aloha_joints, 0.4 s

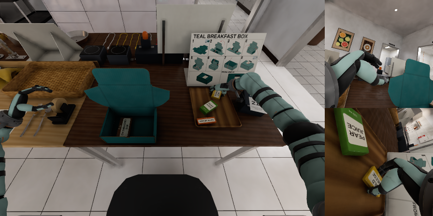R joints 49 47 -33 58 103 -61 -55, 629 -330 799, 26 -13 -96, 44 90 0, 48, tips 13 7 105, 17 68 105, 4 67 105. L joints -3 38 34 99 150 -69 -1, 418 414 1018, 36 -91 -20, -81 -20 -56, 37, tips 13 -14 104, 18 -64 105, 4 -64 105. Torso joints 237. Base. Head 0 47. Camera 139 1 1351, 57 0 -82, 0 -100 0
[-0.050, 0.661, 0.595, 1.726, 2.611, -1.204, -0.019, 0.46, 0.013, -0.014, 0.104, 0.018, -0.064, 0.105, 0.004, -0.064, 0.105, 0.852, 0.827, -0.583, 1.005, 1.803, -1.073, -0.955, 0.60, 0.013, 0.007, 0.105, 0.017, 0.068, 0.105, 0.004, 0.067, 0.105, 0.237, 0.000, 0.000, 0.000, 0.000, 0.827]

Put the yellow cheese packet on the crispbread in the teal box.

[-0.050, 0.661, 0.595, 1.726, 2.611, -1.204, -0.019, 0.46, 0.013, -0.014, 0.104, 0.018, -0.064, 0.105, 0.004, -0.064, 0.105, 0.852, 0.827, -0.583, 1.005, 1.803, -1.073, -0.955, 0.40, 0.013, 0.015, 0.104, 0.017, 0.062, 0.105, 0.004, 0.063, 0.105, 0.237, 0.000, 0.000, 0.000, 0.000, 0.827]
